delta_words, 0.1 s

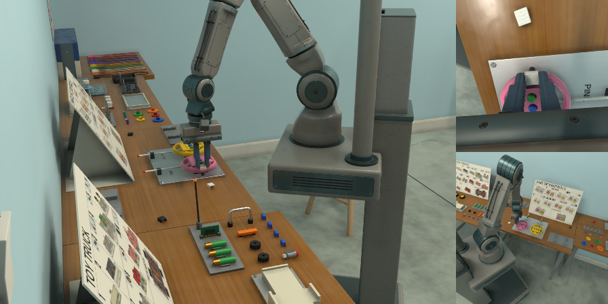R -93 629 1505, 0 100 -1, -96 0 -27, 17. Base. Camera 674, -1 37 93, 100 3 0

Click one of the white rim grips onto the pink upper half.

R down 6 close 10 B500500500
